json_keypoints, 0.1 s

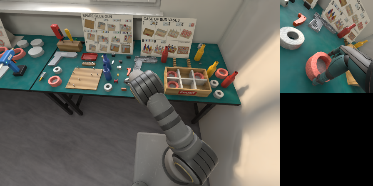R 536 187 35, 0 0 -100, 91 -42 0, 54, tips 12 -5 105, 13 87 105, 5 37 60. Base. Head 4 57. Camera 9 165 771, 54 4 -84, 7 -100 0
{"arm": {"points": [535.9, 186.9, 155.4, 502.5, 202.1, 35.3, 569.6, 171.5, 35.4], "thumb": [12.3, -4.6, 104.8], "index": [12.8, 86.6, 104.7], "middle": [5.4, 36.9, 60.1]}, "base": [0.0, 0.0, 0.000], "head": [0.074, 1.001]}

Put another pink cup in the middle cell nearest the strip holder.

{"arm": {"points": [536.0, 186.8, 154.9, 509.8, 198.8, 34.9, 562.5, 174.7, 34.9], "thumb": [12.4, 3.0, 106.1], "index": [12.8, 81.0, 106.3], "middle": [5.4, 36.9, 57.2]}, "base": [-0.2, 0.0, 0.000]}
